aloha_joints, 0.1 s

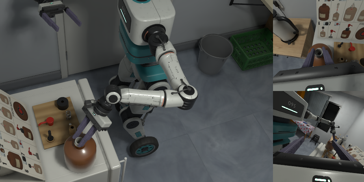R joints 50 33 -35 86 -44 87 -84, 415 -40 273, -41 91 -7, 86 41 30, 128. L joints 73 94 -66 109 -109 65 38, 489 544 184, 58 20 -79, 32 -95 0, 34. Torso joints 372. Base. Camera 611 1289 1522, -26 -55 -79, -95 30 10
[1.278, 1.648, -1.158, 1.904, -1.897, 1.137, 0.655, 0.27, 0.877, 0.567, -0.618, 1.495, -0.762, 1.520, -1.471, 1.00, 0.372, 0.000, 0.000, 0.000]

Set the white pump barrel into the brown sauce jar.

[1.278, 1.647, -1.158, 1.904, -1.897, 1.138, 0.655, 0.40, 0.877, 0.568, -0.618, 1.496, -0.762, 1.520, -1.471, 1.00, 0.372, 0.000, 0.000, 0.000]
